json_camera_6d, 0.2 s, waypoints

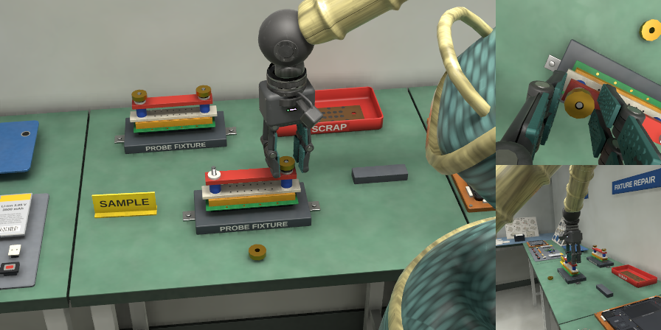R 66 -11 1402, 3 79 61, -97 18 -19, 37. Camera 963, -3 -79 -61
{"arm": {"position": [0.066, -0.011, 1.402], "rotation": [0.258, 0.582, -0.772, -0.966, 0.180, -0.186], "gripper": 0.037}}

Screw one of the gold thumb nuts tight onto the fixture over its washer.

{"arm": {"position": [0.066, -0.011, 1.401], "rotation": [0.925, 0.211, -0.317, -0.379, 0.576, -0.725], "gripper": 0.037}}
